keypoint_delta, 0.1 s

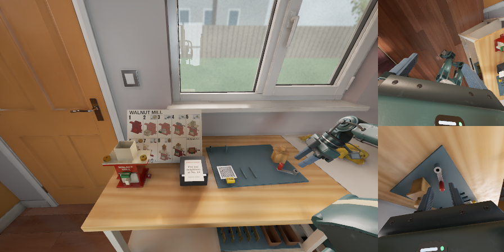R 496 405 420, -37 92 15, -35 2 -94, 38. L -523 71 -38, 0 100 0, 63 0 78, 110. Base. Head -21 29. Camera 498, 0 48 88, 100 0 0

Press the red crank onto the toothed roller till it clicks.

R512502500500501501497500502 L500500500 B500500500
